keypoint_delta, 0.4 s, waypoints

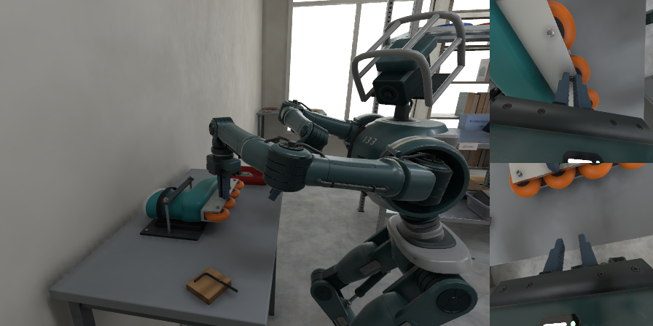R 85 330 729, -49 86 10, 18 -1 98, 26. L -67 342 757, 0 100 1, 70 1 -72, 9. Base. Camera 438, 0 30 95, 100 1 0

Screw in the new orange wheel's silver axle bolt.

R500500500 L500500501475500501521500499 B500500500
